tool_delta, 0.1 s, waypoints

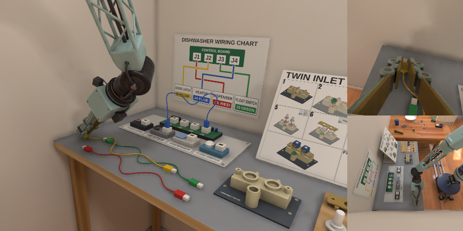R -302 344 803, -62 67 42, 55 -2 84, 15. Base. Camera 379, 1 33 94, 100 -3 0

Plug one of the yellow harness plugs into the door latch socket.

R524505471492488477485 B500499500
